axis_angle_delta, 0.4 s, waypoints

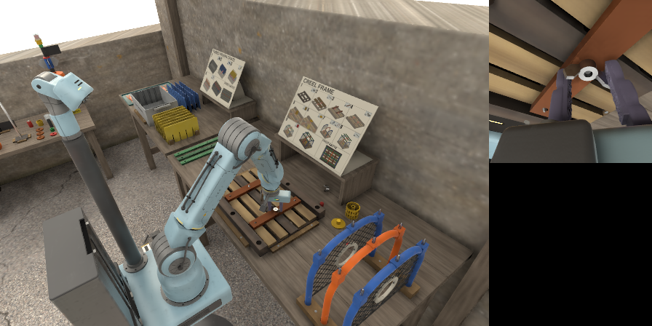R 497 87 61, 0 0 -100, 73 -68 -1, 34. Base. Camera -10 -622 950, 39 70 -60, 84 -54 -8

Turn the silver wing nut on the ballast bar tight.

position: 0.4 0.3 0.0; rotation: 0.00 0.00 -1.00 17.6; gripper: 3.4
base: 0.0 0.0 0.0
